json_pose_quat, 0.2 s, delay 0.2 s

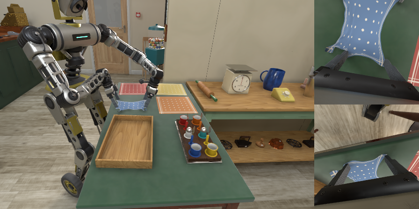R 227 106 16, 31 20 -93, -54 84 0, 103. L 388 208 15, -29 -20 -94, -55 84 0, 105. Base. Camera 909 -700 543, -38 80 -46, 89 45 4
{"right": {"position": [0.227, 0.106, 0.016], "rotation": [0.179, -0.278, 0.942, 0.053], "gripper": 0.103}, "left": {"position": [0.388, 0.208, 0.015], "rotation": [0.171, 0.281, -0.943, 0.052], "gripper": 0.105}, "base": [0.000, 0.000, 0.000]}

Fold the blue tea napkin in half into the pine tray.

{"right": {"position": [0.221, 0.103, 0.003], "rotation": [0.167, -0.270, 0.947, 0.048], "gripper": 0.106}, "left": {"position": [0.397, 0.218, 0.003], "rotation": [0.167, 0.286, -0.942, 0.051]}}
